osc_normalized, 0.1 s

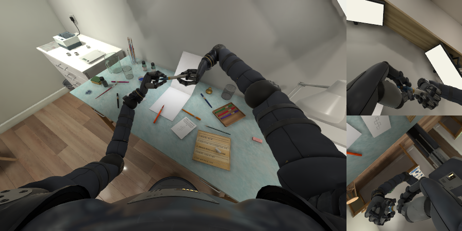R 602 -32 333, -2 100 -7, -88 -5 -46, 0, tips 19 39 123, 23 50 123, 5 58 125, -10 43 56, -22 42 51. L 600 46 327, 3 -100 9, -73 -9 -67, 3, tips 20 -35 123, 25 -55 127, 6 -52 124, -10 -40 61, -20 -36 57. Base. Head 0 55. Camera 122 0 699, 57 0 -82, 0 -100 0

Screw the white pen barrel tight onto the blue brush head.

[0.000, 0.000, 0.000, 0.000, 0.000, 0.000, 1.00, 0.000, 0.000, 0.000, 0.000, 0.000, 0.000, -0.002, 0.006, 0.003, 0.000, 0.000, 0.000, 0.000, 0.000, 0.000, 0.000, 0.000, 0.000, 0.000, 0.000, 0.000, 1.00, 0.000, 0.000, 0.000, 0.000, 0.000, 0.000, 0.000, 0.000, 0.000, 0.000, 0.000, 0.000, 0.000, 0.000, 0.000, 0.000, 0.000, 0.000, 0.000, 0.000]
